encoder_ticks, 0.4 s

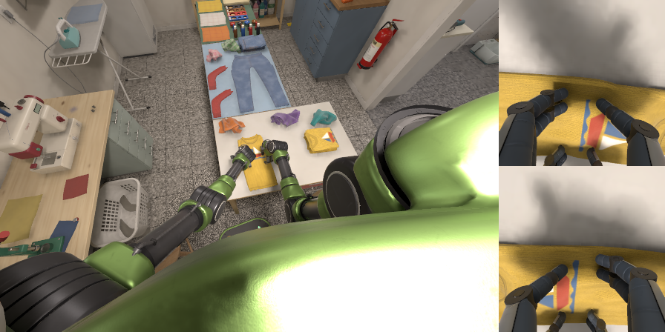R joints 13 -1 80 21 -42 154, 505 -279 845, 0 8 -100, -100 -7 -1, 40, tips 0 -29 145, 12 28 146, -12 28 146. L joints -44 29 38 -36 -37 -118, 518 -160 844, -1 -7 -100, 99 -11 0, 41, tips 0 30 145, 12 -28 147, -12 -28 147. Torso joints 806. Base. Head -20 66. Camera 90 -22 1788, 38 -14 -91, -34 -94 0
2192,2038,2953,2288,1573,3800,40,0,-29,145,12,28,146,-12,28,146,1546,2375,2480,1640,1627,711,41,0,30,145,12,-28,147,-12,-28,147,806,0,0,2048,1820,2799

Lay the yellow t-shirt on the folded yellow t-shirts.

2192,2042,2937,2294,1584,3792,40,0,-30,145,12,28,146,-12,29,146,1546,2390,2440,1620,1646,736,40,0,30,146,12,-28,147,-12,-29,147,806,0,0,2048,1819,2799
